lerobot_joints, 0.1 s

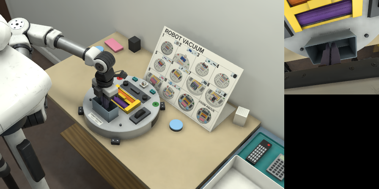R joints -58 102 88 138 75 84 -70, 535 -61 899, -9 1 -100, -15 -99 0, 2. Torso joints 606. Base. Camera -98 -742 1906, 55 42 -72, 61 -79 0
{"j1.pos": -58.4, "j2.pos": 102.3, "j3.pos": 87.9, "j4.pos": 138.2, "j5.pos": 75.4, "j6.pos": 83.9, "j7.pos": -70.2, "grip.pos": 2, "t1.pos": 606.2, "forward.pos": 0.0, "left.pos": 0.0, "turn_left.pos": 0.0}

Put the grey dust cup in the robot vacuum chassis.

{"j1.pos": -59.2, "j2.pos": 101.9, "j3.pos": 87.4, "j4.pos": 140.0, "j5.pos": 77.6, "j6.pos": 83.5, "j7.pos": -71.5, "grip.pos": 0, "t1.pos": 605.1, "forward.pos": -0.1, "left.pos": 0.1, "turn_left.pos": 0.0}
